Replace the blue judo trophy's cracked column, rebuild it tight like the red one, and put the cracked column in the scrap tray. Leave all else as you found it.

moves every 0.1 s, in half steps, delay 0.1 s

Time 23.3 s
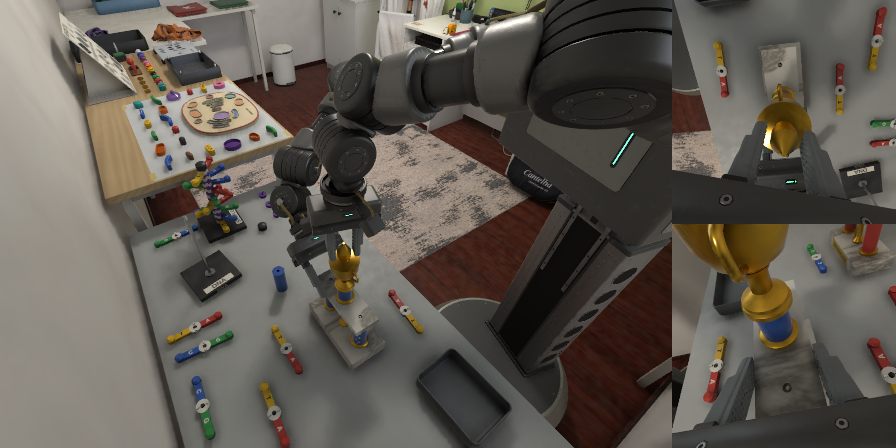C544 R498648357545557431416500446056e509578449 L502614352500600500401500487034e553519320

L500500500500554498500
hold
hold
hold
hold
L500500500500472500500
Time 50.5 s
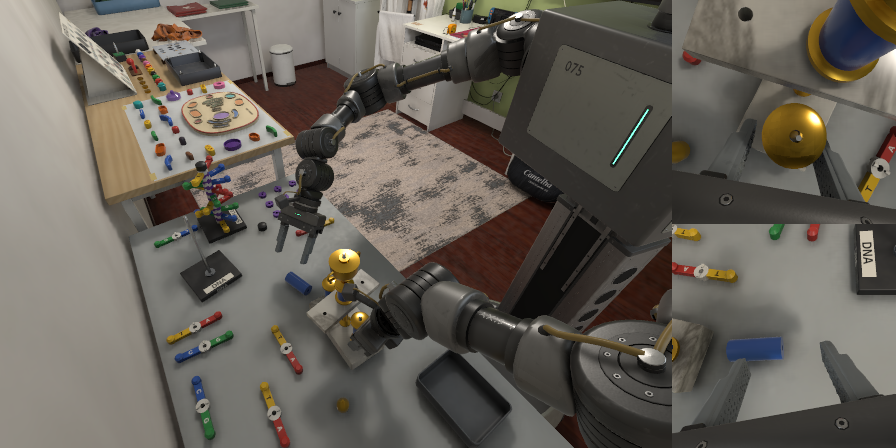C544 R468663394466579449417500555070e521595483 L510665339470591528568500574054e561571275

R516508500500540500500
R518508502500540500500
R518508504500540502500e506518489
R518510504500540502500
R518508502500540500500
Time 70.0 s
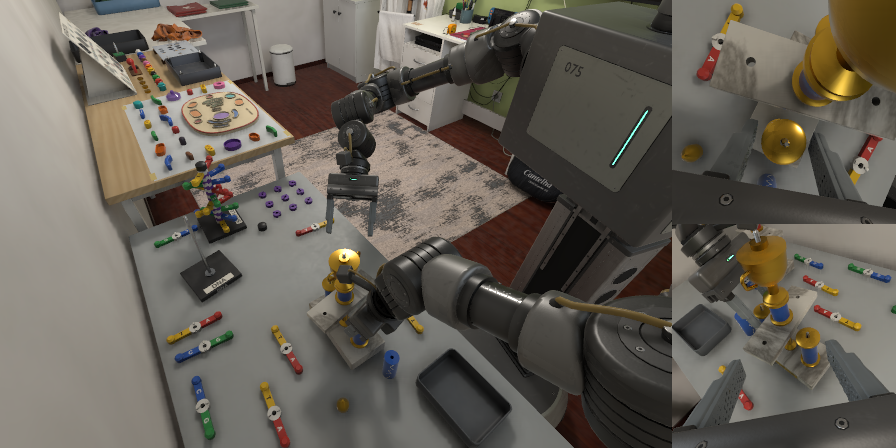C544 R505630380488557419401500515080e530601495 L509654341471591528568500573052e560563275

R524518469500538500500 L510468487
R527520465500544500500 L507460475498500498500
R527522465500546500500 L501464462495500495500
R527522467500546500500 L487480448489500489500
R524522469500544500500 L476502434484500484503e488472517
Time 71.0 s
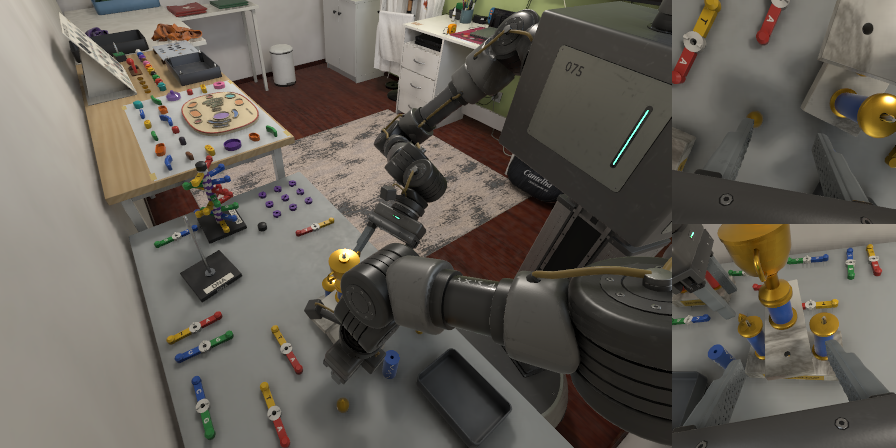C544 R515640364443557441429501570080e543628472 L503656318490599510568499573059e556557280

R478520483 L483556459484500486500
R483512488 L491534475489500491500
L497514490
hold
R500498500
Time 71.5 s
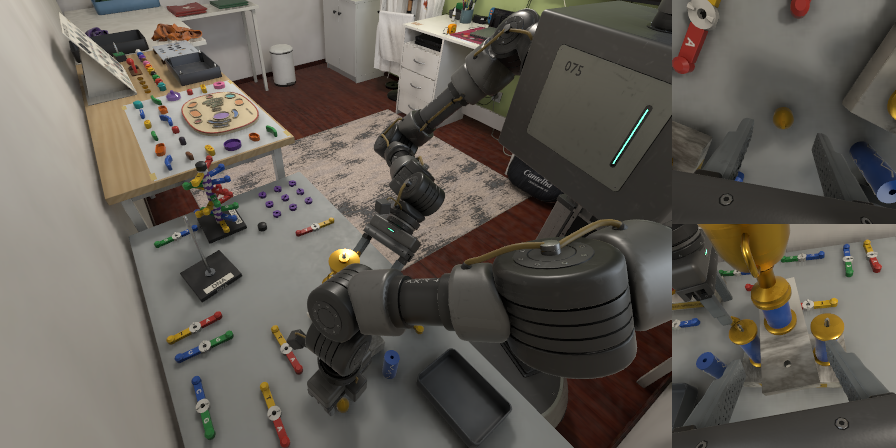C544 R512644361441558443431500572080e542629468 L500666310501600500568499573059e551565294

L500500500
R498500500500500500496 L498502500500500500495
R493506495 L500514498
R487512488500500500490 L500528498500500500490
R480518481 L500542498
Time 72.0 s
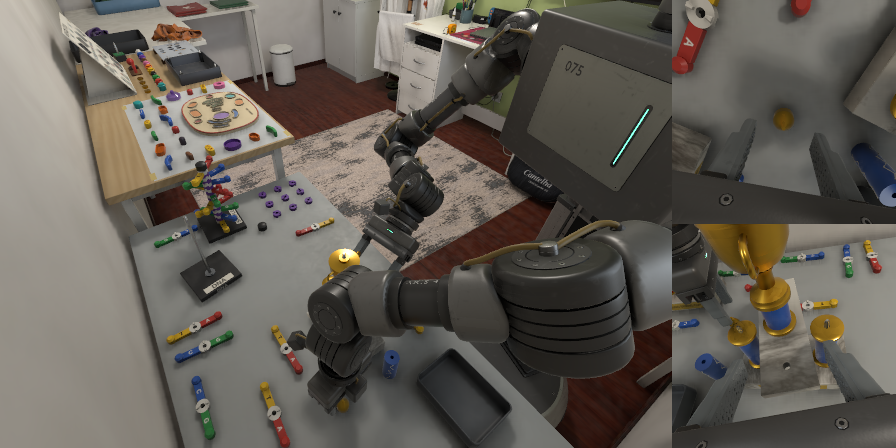C544 R511645361441558444431500572070e542629468 L500668310500600500568500573047e551566295

R479520479 L500546500500500502495
R482516482 L500542500
R487510488 L500532498
R493504493 L500520500
R496504497498500500497 L500510500
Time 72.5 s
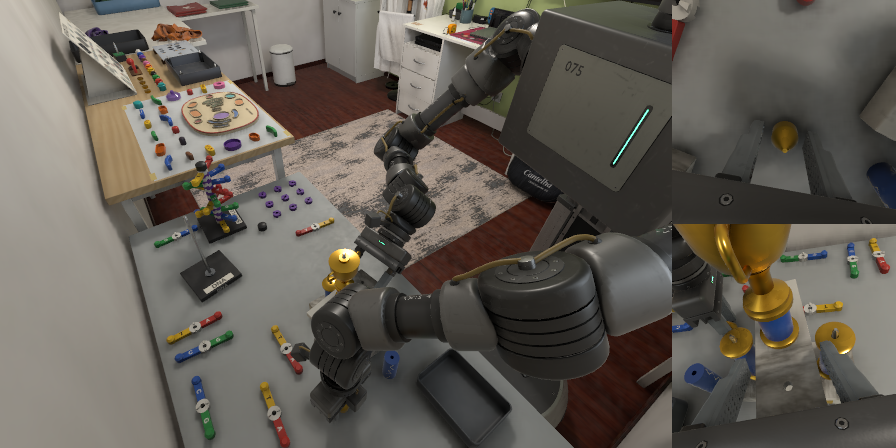C544 R507649356441558443431500572070e542629465 L500678309500600500568500573040e551574298

hold
hold
L500500500
R502498500500500500473 L500500500500500500470
hold
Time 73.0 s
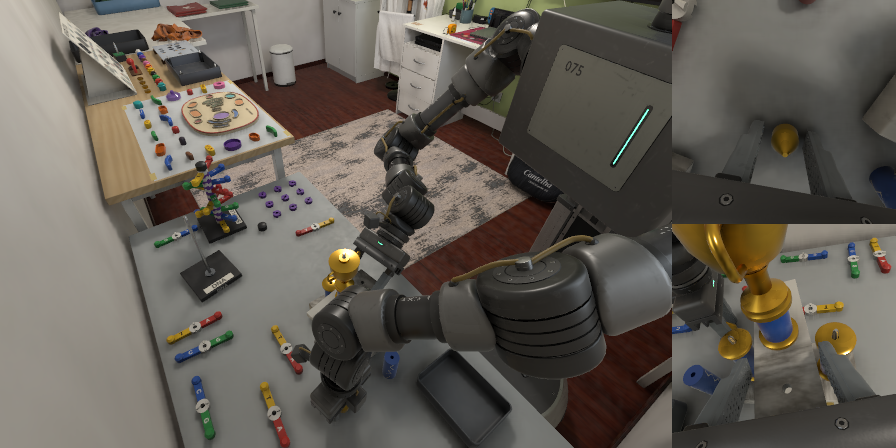C544 R506649356441557443431501572060e542629464 L499679309500600500568500573040e551575298

hold
hold
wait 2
R500496500 L500494500
R500490500 L500486500
R500482500500500502500 L500470498
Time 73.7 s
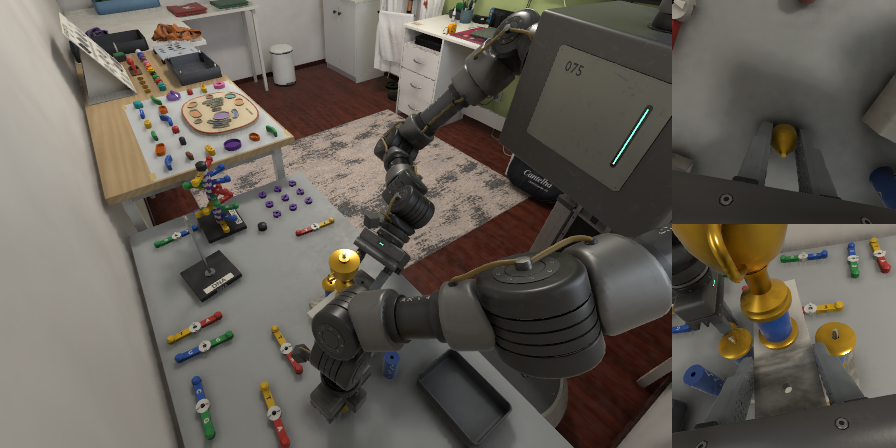C544 R506649356441558443431500572056e542629464 L499679310500600500568500573024e551575298

R500476500 L502454500
R500476500500496502500 L502438500500496500500
R500480500498492502500 L501428504500492500500
R498484502498484502500 L501420506500486500500
R493490505498476502500 L501416510500480498500
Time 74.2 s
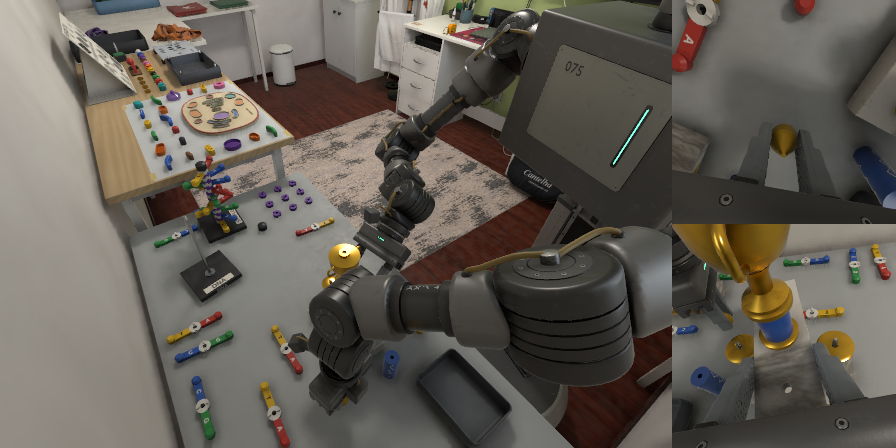C544 R506645356442557442429500570056e543630464 L500667310499600500566501575024e551566293

R493494505500470502500 L503416510500476498500
R493498505500466500500 L502418512500472500500
R493498505500462500500 L502418516500468500500
R491498505500462500500 L501420520500468498500e502448500
R491496505500464502500 L501420524500468498500e501444508
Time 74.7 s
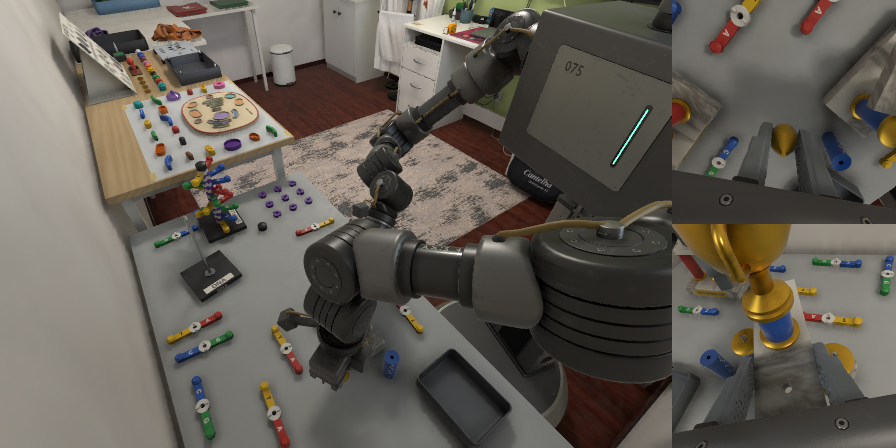C544 R505645357460557428413500549056e538625470 L500646313499600500548501588024e552553290

R491496505498464502500 L502424531500468500500e500440516
R492498503498462500500 L503426539500468500500e501434522
R492498503500462500500 L504428543500468500500e500436530
R492496503500464500500 L504428547500468500500e502438533
R490498501500464502500 L504432549500468500500e502448533
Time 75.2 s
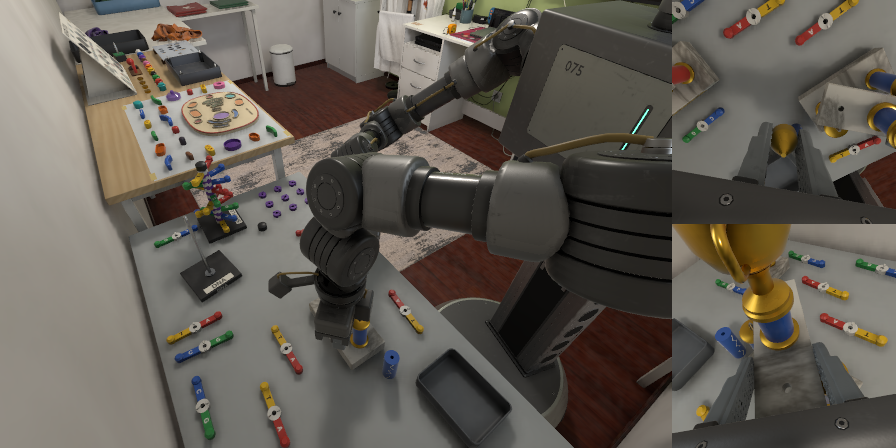C544 R503644358486557419401500517056e531616473 L500626321500600500522501598024e552538294

R490498501498464500500 L503434551502468500500e501452536
R492498501498464500500 L503436553502468500500e503452539
R492498499500464500500 L503442551500470500500e503458541
R492496497500464502500 L503450551500474500500e501468540
R492498497500462500500 L503464551500480500500e501472540
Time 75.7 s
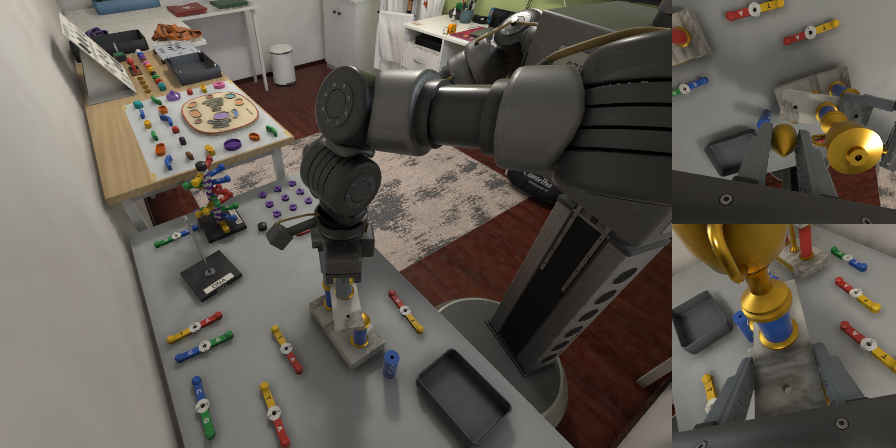C544 R501645358513557419401500484056e523607467 L501610334499600500494500600024e553525303

R492498497500462500500 L503478551500486500500e498480542
R492496497500464500500 L503492553500492500500e497490540
R494498497500468500500 L503504551
R494496497498474500500 L504508545
R496498497498480500500 L503510535
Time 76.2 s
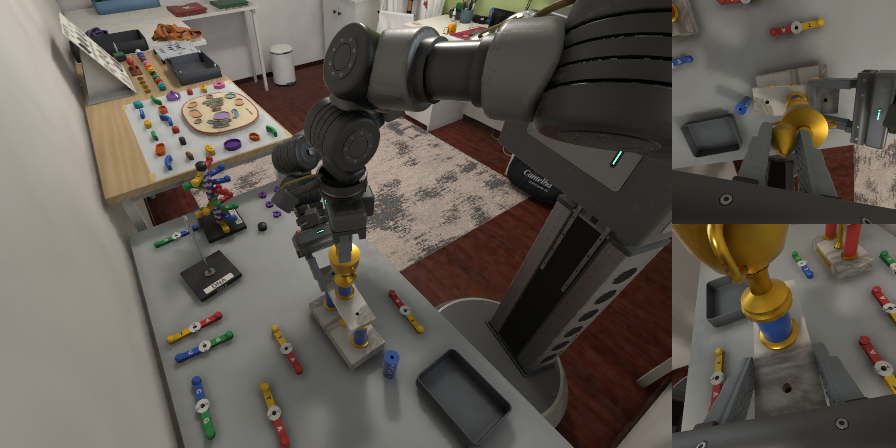C544 R499644357538558428411500454056e515595452 L501605347500600499482500598024e552521313

R498498500500488500500 L503506521502500500500
L503502510
hold
R500498500498500500500
hold
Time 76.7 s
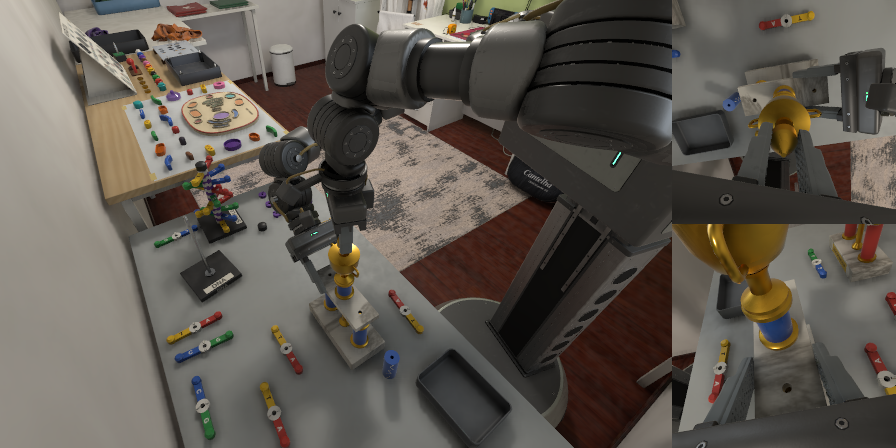C544 R498644357545558432416500445056e513589445 L502607352500600500482500598024e552523316

hold
R502500500500506500500
R502504500500510500500
R500510502
R500514502
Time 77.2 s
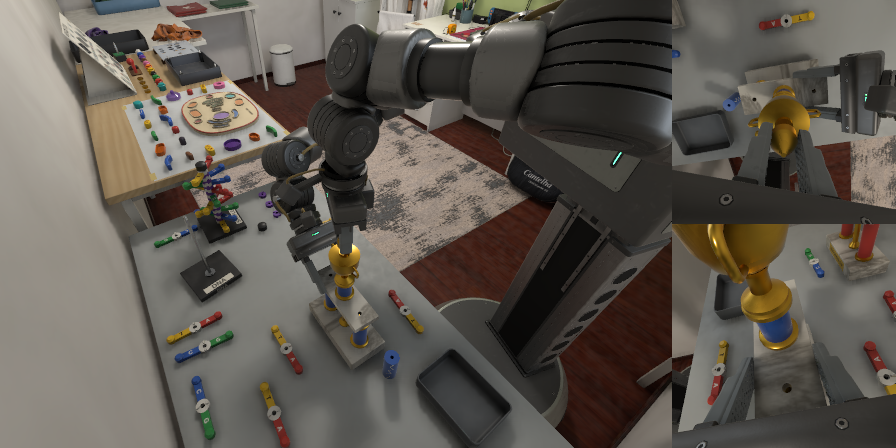C544 R498645357542558430415500448056e513591447 L502607352500600500482500598024e552523316

R500516500498500498500
R500520498
hold
hold
R500506500
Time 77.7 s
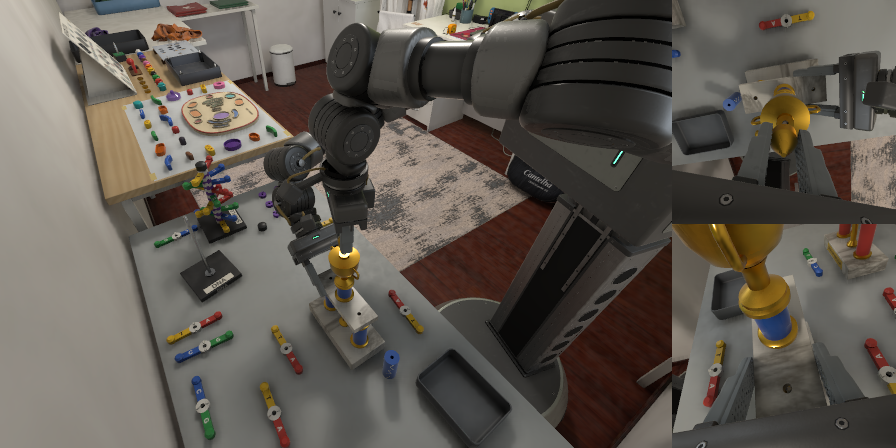C544 R498648357543556429414500448056e514593446 L502606352499600500482500598024e552523316

hold
hold
R500502500502496500500
R500498500500494500500
R500498500504494503500
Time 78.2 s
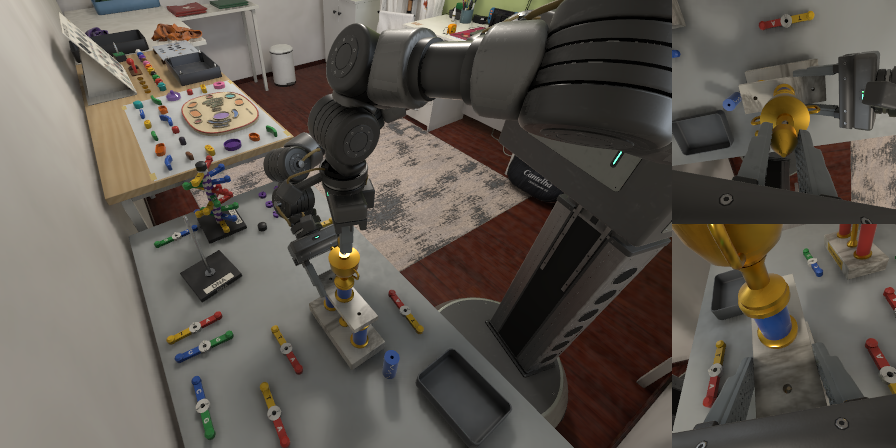C544 R498648357543556429415500448055e514592446 L502606352499600500482500598024e552523316

R500500500505498505500
R500502500509500507500
R500504502509500507500
hold
R500500500
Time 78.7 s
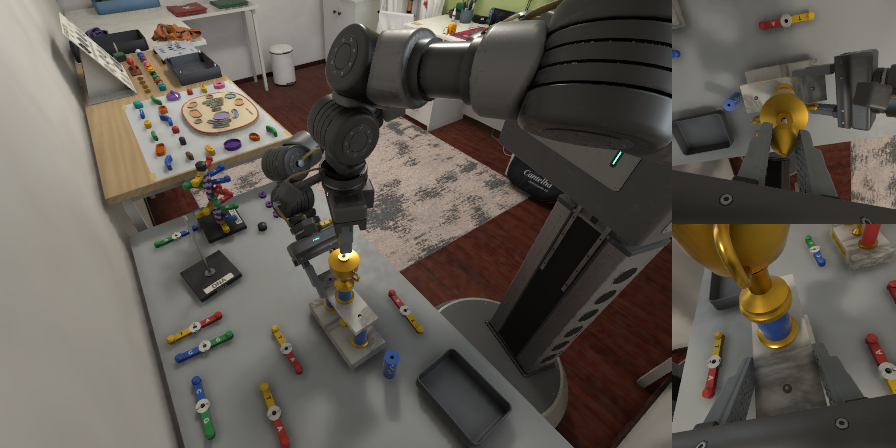C544 R498649357542562434416500446055e513590444 L502606352500600500482500598024e552523316

hold
hold
L500510500
L500520500
L498526500498500498500
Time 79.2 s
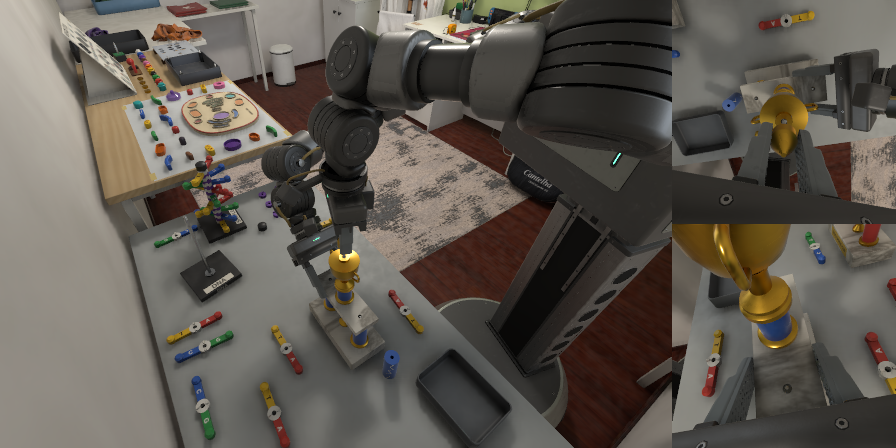C544 R498649357542563435416500446055e513590444 L502608352500600500483500598024e551523316

L498526500
L500522502
L500516500500508500500
L502510498500548500500
L500504498502592500500e507478505
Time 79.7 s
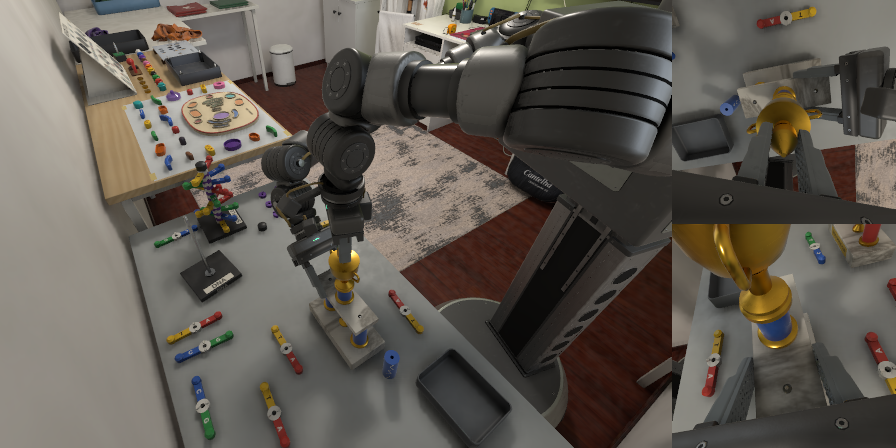C544 R498649357542563435416500446055e513590444 L502613352501600500487500599024e550527317

L500504500500620500500
L500504500500626500500
L500504498500628500500
L500504498500626500500
L500504498500626500500e503490506
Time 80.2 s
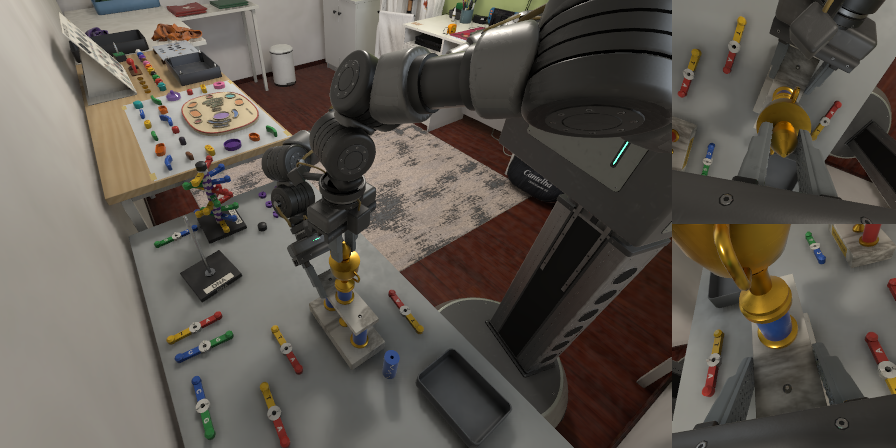C544 R498649357542563435416499446055e513590444 L502613352500600500578500562024e552521319

L500504498500628500500e500500500
L500504498500626500500e500500500
L500504498500628500500e500498502
L500504498500628500500e498502500
L500504498500628500500e496506499
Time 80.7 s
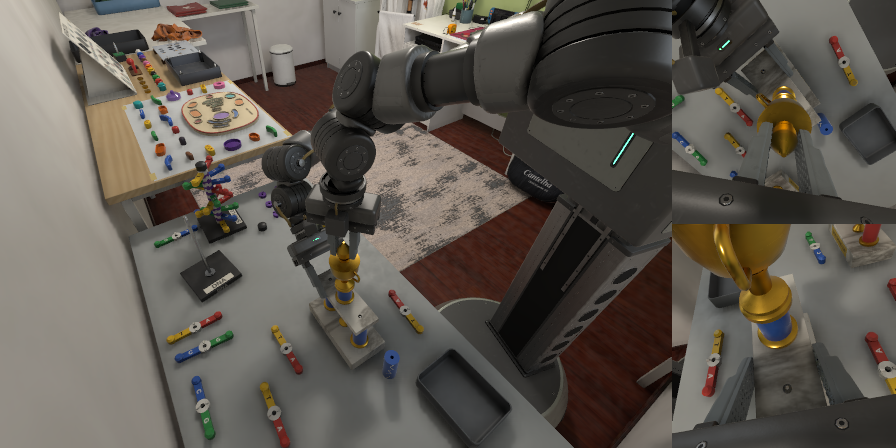C544 R498649357542563435416499446055e513590444 L502613352500600500591500459024e553519320

L500504498500626500500e498502500
L498504498500626500500e500500500
L498504498500628500500e500500502
L498504498500626500500e500502500
L498504498500626500500e498504500
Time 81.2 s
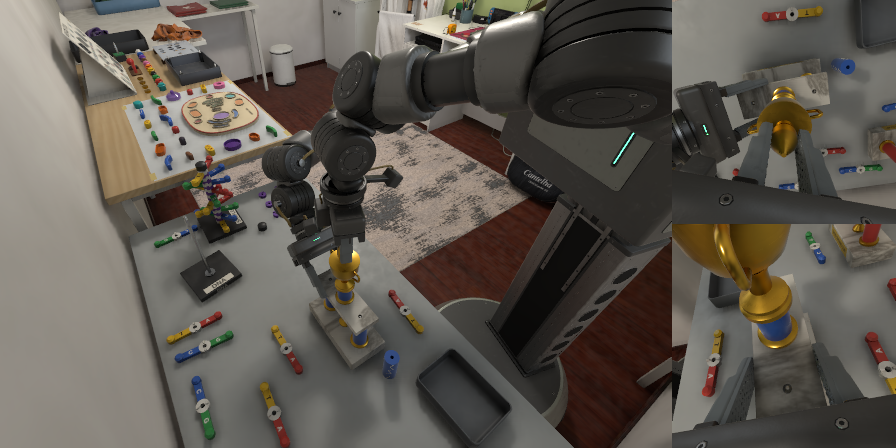C544 R498649357542563435416499446055e513590444 L502613352500600500505500400024e553519320

L498504498500628500500e498504498
L498504498500628500500e498504498
L498504498500628500500e500500502
L498504498500628500500e500500502
L498504498500626500500e498502502
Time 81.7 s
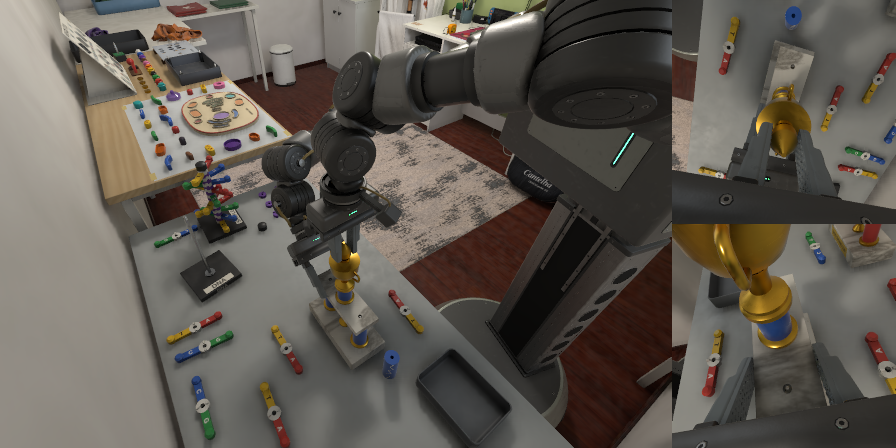C544 R498649357542563435416499446055e513590444 L502613352500600500413500451024e553519320

L498504500500628500500e498504500
L498504500500626500500e499500504
L498504500500626500500
L500504500500620500500
L500504500500580500500
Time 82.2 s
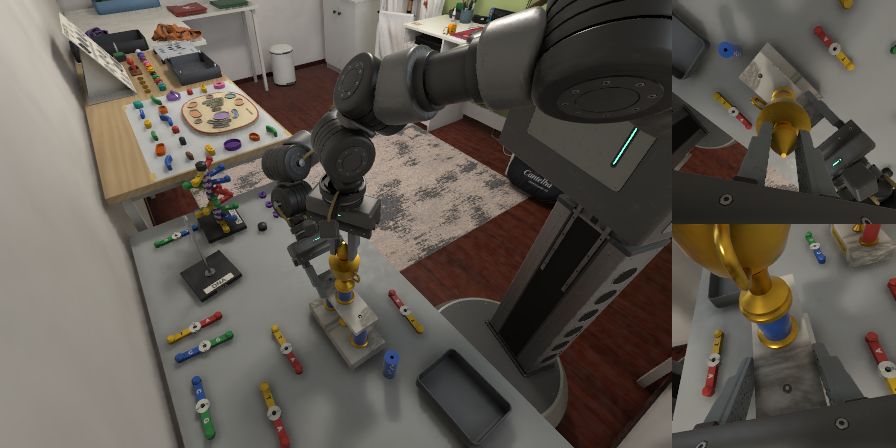C544 R498649357542563435416499446055e513590444 L502613352500600500416500555024e553518321

hold
hold
hold
L500504498498502500510
hold
L500504498500500500500
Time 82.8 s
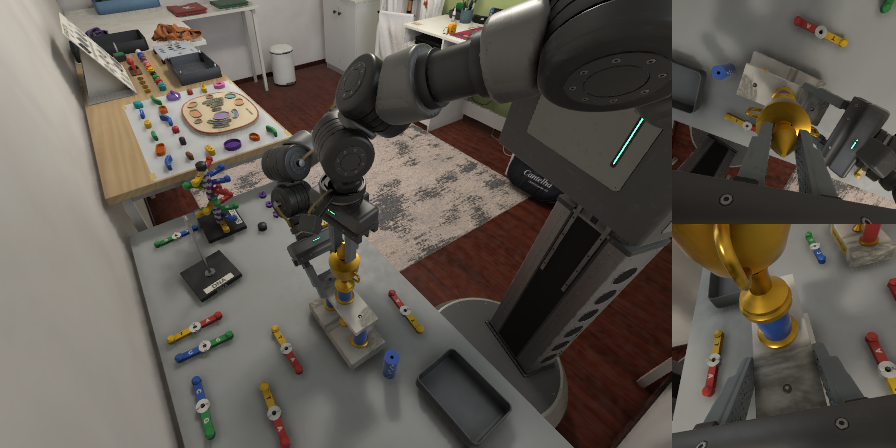C544 R498649357542563435416500446055e513590444 L502613352500600500432500573024e554516323

L500502500
L500498500500472500500
L502496502500426500500
L502498500500388500500
L500498500500376500500
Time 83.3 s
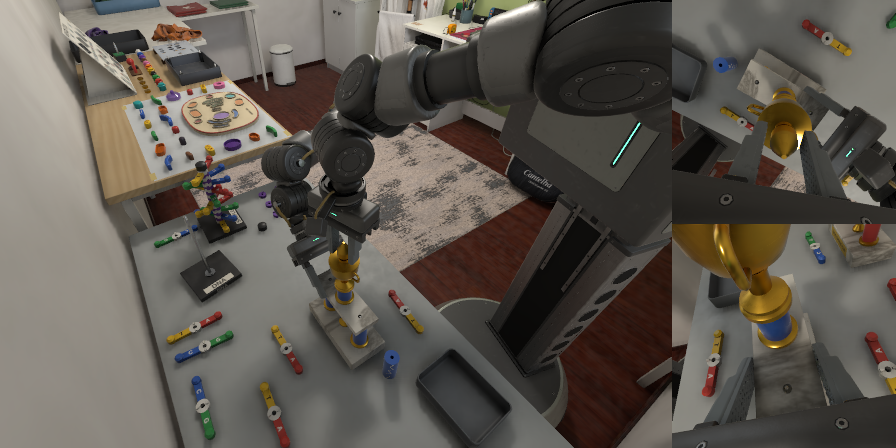C544 R498649357542563435416500446055e513590444 L502613352500600500417500556034e553518322

L500498500500372500500
L500498500500370500500
L500500500500372500500
L500500500500374500500
L500500500498372500500e495518495
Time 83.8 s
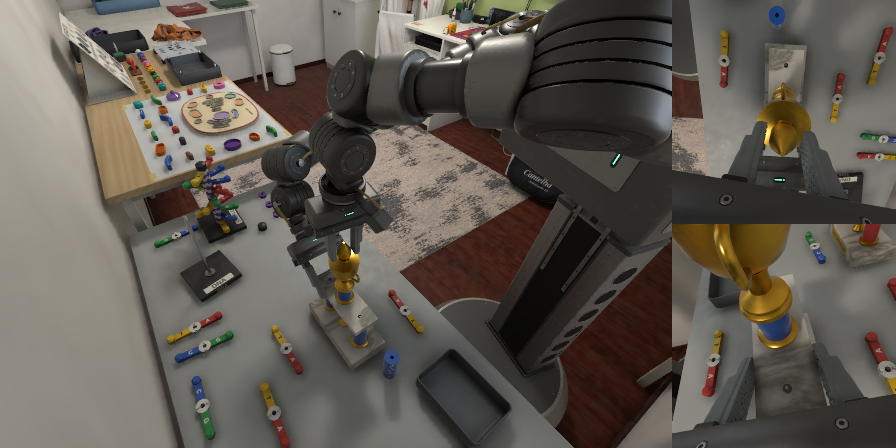C544 R498649357542563435416500446055e513590444 L502613352500600500413500450034e551525317

L502500500498372500500e498508500
L502500502500374500500e498504500
L500500500500372500500e500500500
L500500500500372500500e502494502
L500500500498372502500e502496502
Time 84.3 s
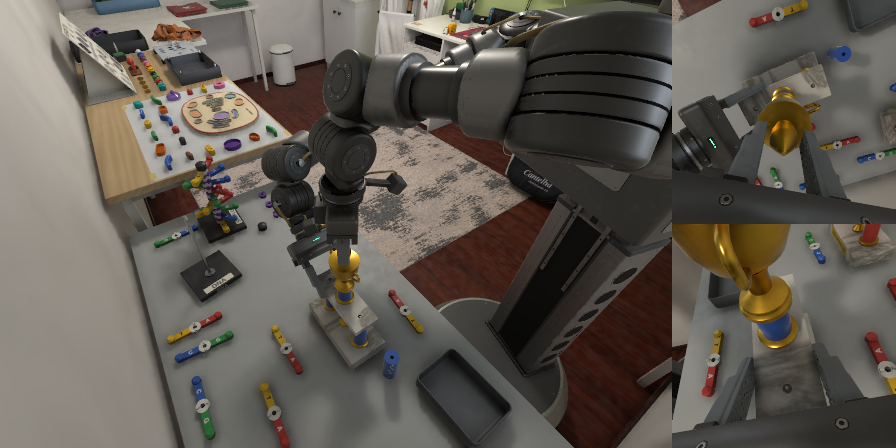C544 R498649357542563435416500446055e513590444 L502613352501600500507500400034e550527316

L500498500498370502500e500502500
L500498500500372500500e500500498
L500500500500372500500e500500500
L500500500500374500500e498504500
L502500502500372500500e500502500
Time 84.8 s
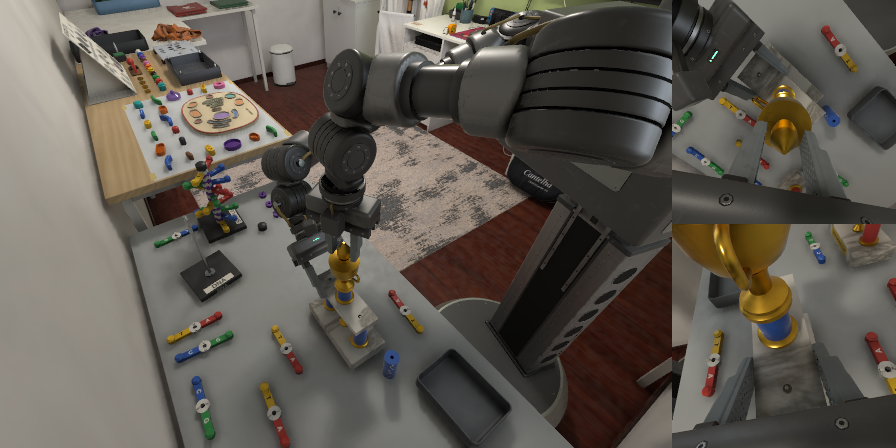C544 R498649357542563435416500446055e513590444 L502613352500600500593500463034e550527316

L500500500500372500500e502496500
L500500500500372500500e502494502
L500500500500372500500e500500498
L502500500500398500476
L500500500500446500500
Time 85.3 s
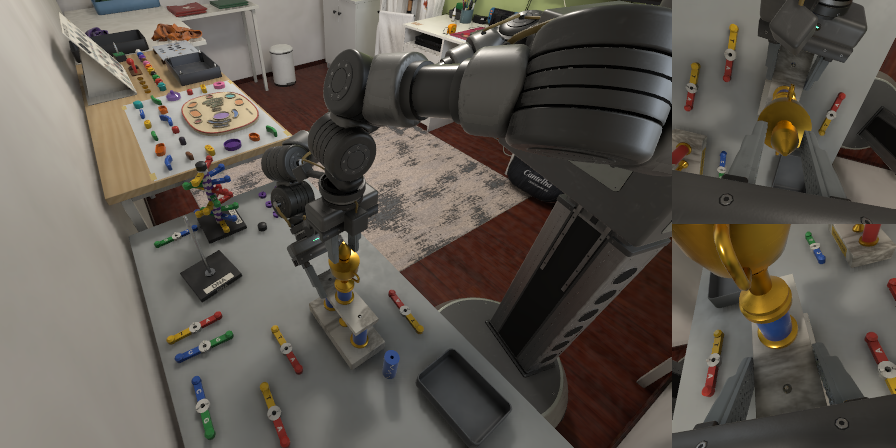C544 R498649357542563435416500446055e513590444 L502613352500600500574500567034e550527316

hold
L500500500500498500500
hold
hold
L500500500500528500500e503486506
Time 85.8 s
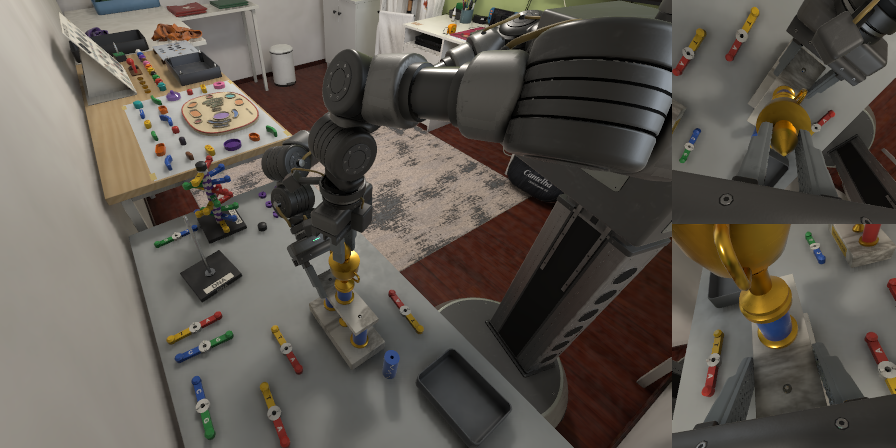C544 R498649357542563435416499446055e513590444 L502613352500600500556500583024e550528316

L500500500500576500500
L500500500500612500500
L500500500500624500500
L500500500500628500500e512468518
L500500500500630500500
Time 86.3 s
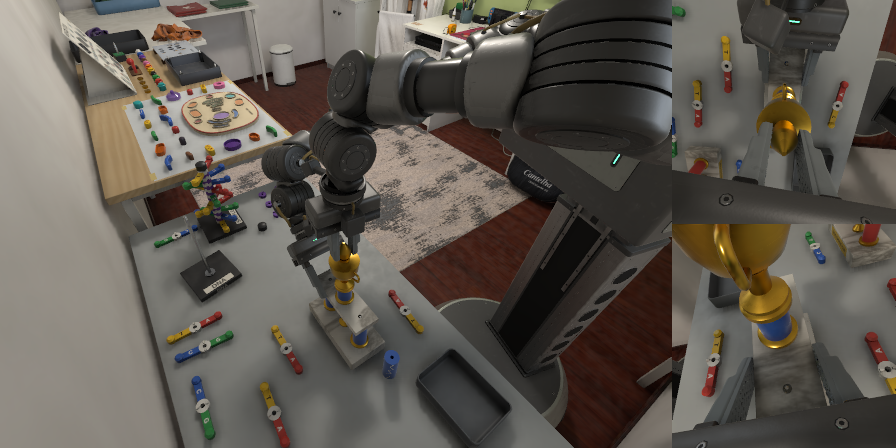C544 R498649357542563435416499446055e513590444 L502613352500600500595500532024e551523318

L500500500500628500500e506482513
L500500500500626500500e499496506
L500500500500628500500e498502500
L500500500500628500500e498502500
L500500500500628500500e498502500
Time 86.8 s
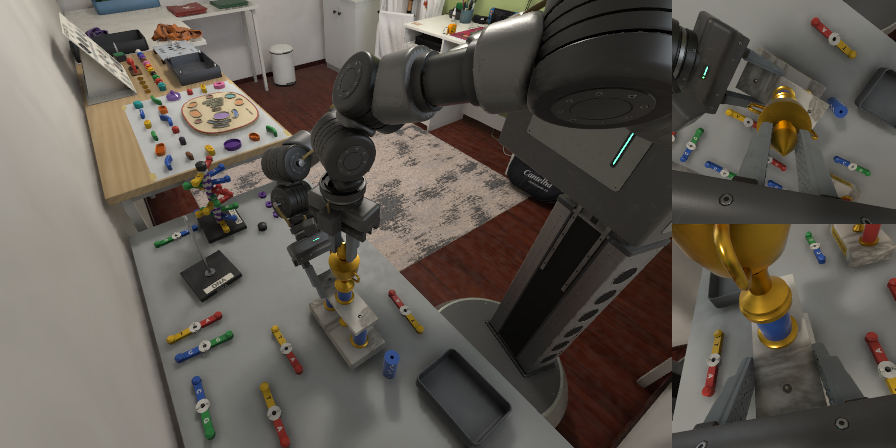C544 R498649357542563435416500446055e513590444 L502613352500600500569500428024e553519320

L500500500500630500500e500500500
L500500498500628500500e500500502
L500500498500630500500e500500502
L500500498500630500500e500500502
L500500498498628500500e500502502
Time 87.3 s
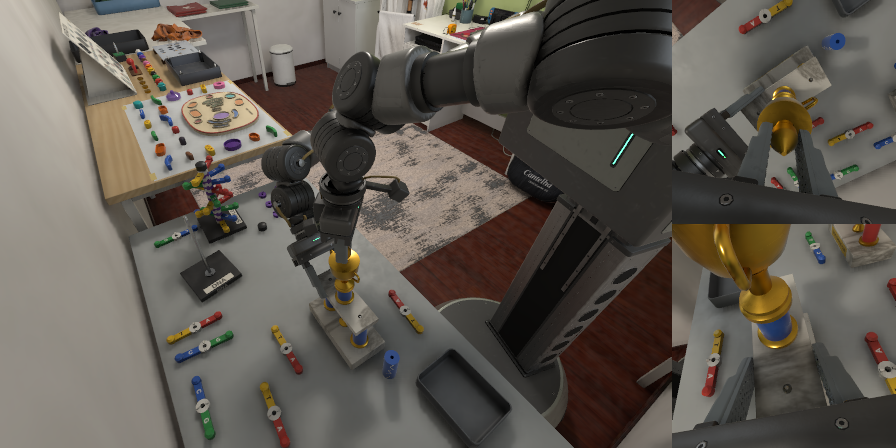C544 R498649357542563435416500446055e513590444 L502613352500600500465500406024e553519320

L500500498498628500500e498504502
L500500498500628500500
L500500498500628500500e501494504
L500500498500628500500e500500502
L500500498500628500500
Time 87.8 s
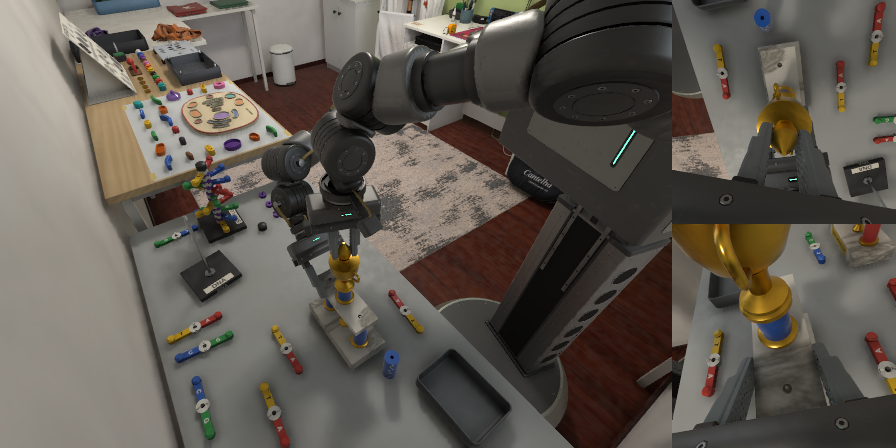C544 R498649357542563435416499446055e513590444 L502613352500600500400500491024e553519320

L500500500500630500500
L500500498500602500500
L500500498498554500500
hold
hold
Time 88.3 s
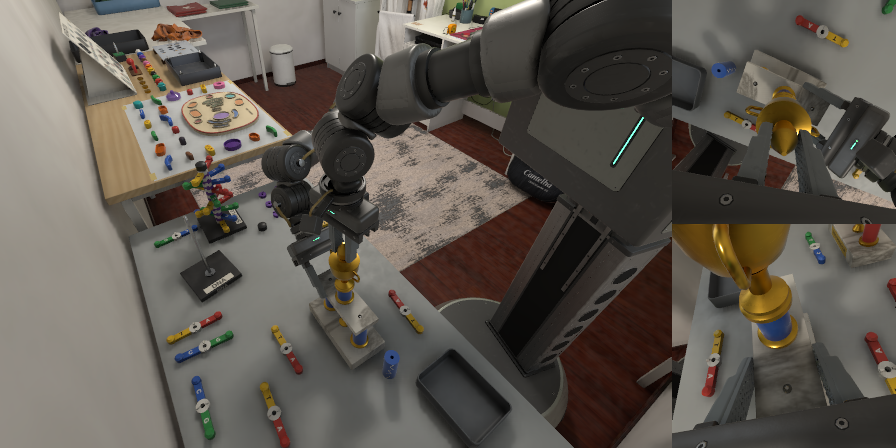C544 R498649357542563435416499446055e513590444 L502613352500600500431500573024e554516323

hold
L500500498500500500510
hold
hold
hold
hold
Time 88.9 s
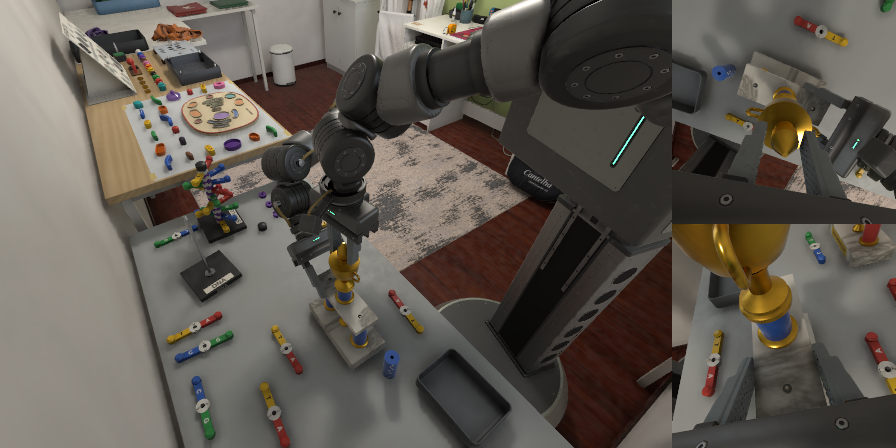C544 R498649357542563435416500446055e513590444 L502613352500600500432500573034e554516323

hold
L500500502500472500500
L500500502500426500500
L500500500500388500500
L500500500500374500500
L500500500500372500500
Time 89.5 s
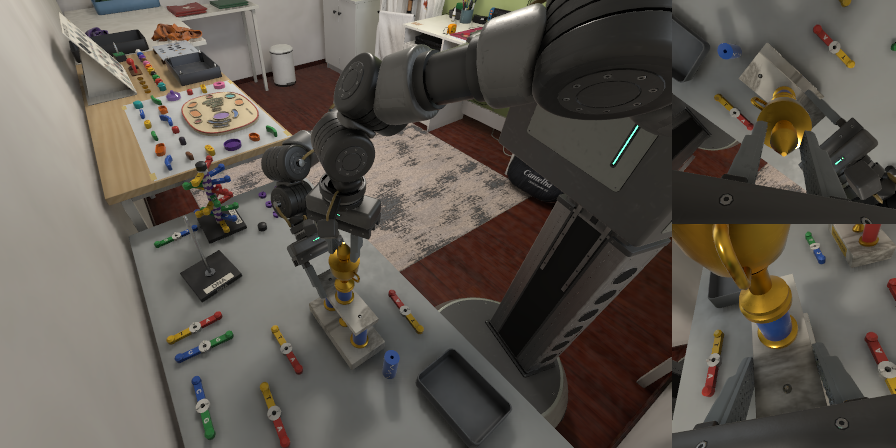C544 R498649357542563435416500446055e513590444 L502613352500600500407500537034e553518321

L500500500500372500500
L500500500500372500500
L500500500498374500500
L500500500498372500500e493524493
L500500500500372500500e497512496
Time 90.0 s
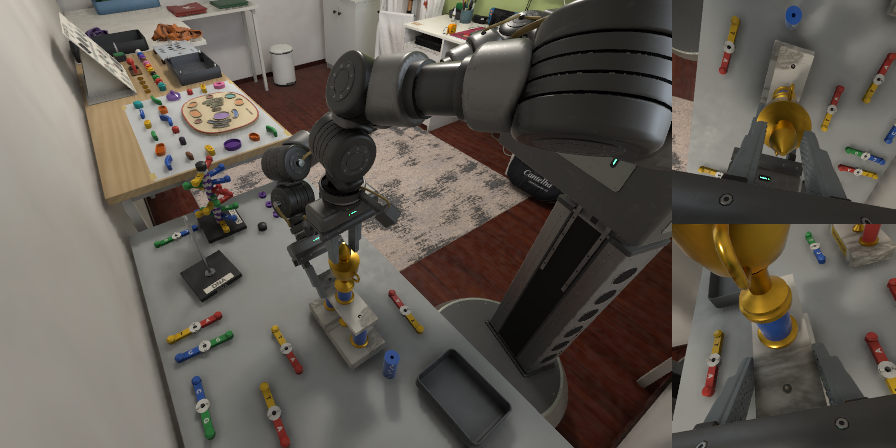C544 R498649357542563435416500446055e513590444 L502613352500600500426500433034e550526317

L500500500500372500500e498504498
L502500500500372500500e500498500
L500500502498370500500e502496502
L500500500498372500500e502498502
L500500500500372500500e500500500
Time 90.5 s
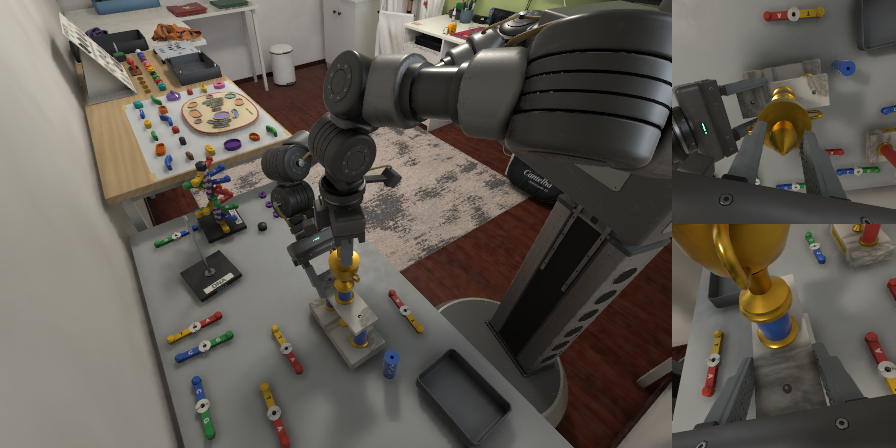C544 R498649357542563435416500446055e513590444 L502613352501600500529500404034e550527316

L500500500500372502500e500500498
L500498500500372502500e498502500
L500500500500372500500e500498502
L502500500500370500500e500498502
L502500500500370500500e500498502
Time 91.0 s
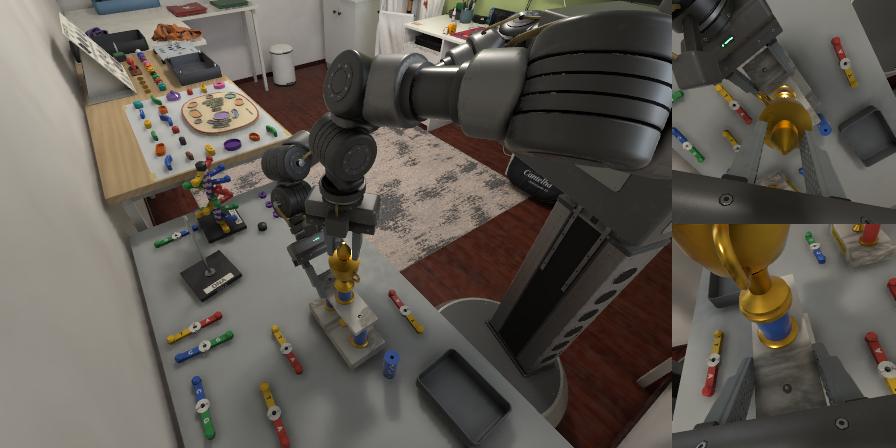C544 R498649357542563435416500446055e513590444 L502613352500600500599500484034e550527316

L500500500500372500500e500502500
L500500500500372500500e498504500
L500500500500400500476e498504500
L500500500500446500500
hold
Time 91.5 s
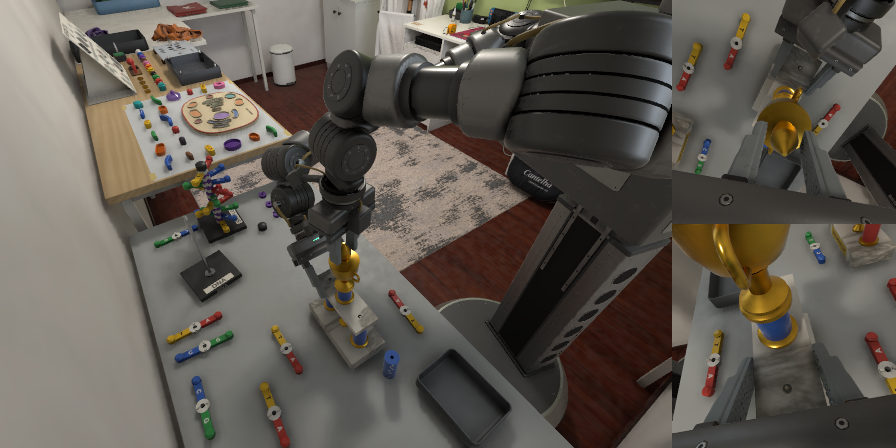C544 R498649357542563435416500446055e513590444 L502613352500600500562500578033e550527316

hold
L500500500500528500500
L500500500500574500500
L500500500500612500500e508470513
L500500500500626500500
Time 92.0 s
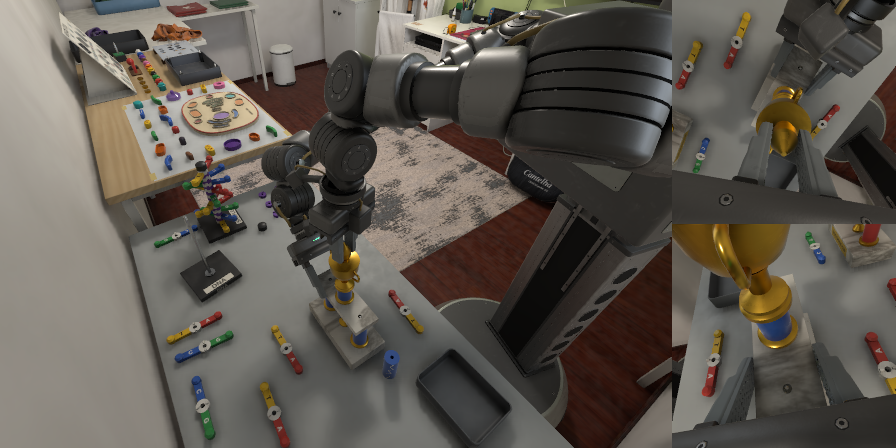C544 R498649357542563435416500446055e513590444 L502613352500600500573500569024e550527316

L500500500500628500500
L500500500500628500500
L500500500500630500500
L500500500500628500500e503492508
L500500500500628500500e500502502
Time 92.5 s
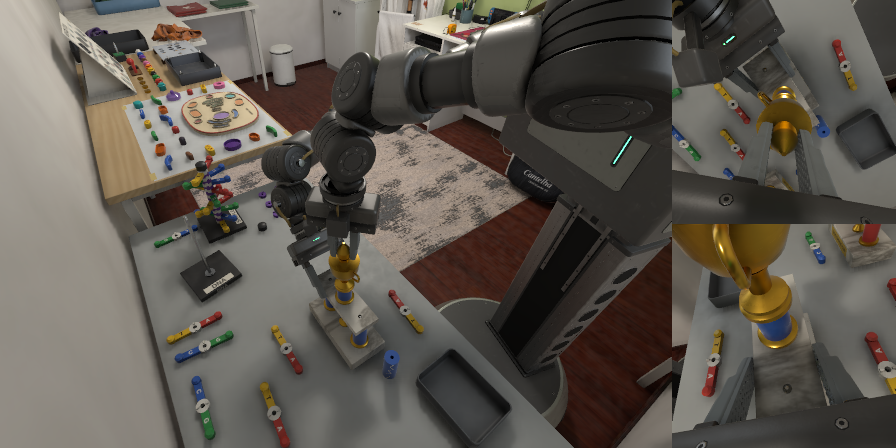C544 R498649357542563435416500446055e513590444 L502613352500600500594500465024e553519320

L500500500500628500500e498506498
L500500500500628500500e498504500
L500500500500628500500e500498502
L500500498500628500500e499498504
L500500498500628500500e500498502
